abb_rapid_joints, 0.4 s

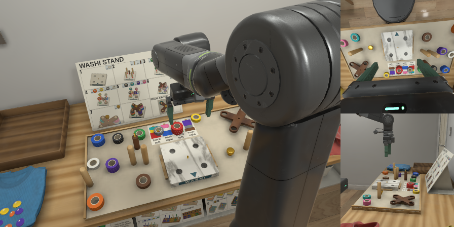R joints -9 22 85 0 73 9, 509 3 248, 0 0 -100, 0 100 0, 110. Torso joints 428. Base. Camera 19 175 741, 72 -16 -68, -25 -97 -3
MoveAbsJ [-8.6,22.0,85.3,0.0,72.8,8.6], vmax, fine, tool0;
g_MoveTo 110.0;
Set_torso [428.3];
Set_base [0.0,0.0,0.0];

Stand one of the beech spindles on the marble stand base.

MoveAbsJ [-12.5,22.9,83.7,0.0,73.5,6.3], vmax, fine, tool0;
g_MoveTo 70.0;
Set_base [-0.1,-0.2,0.0];
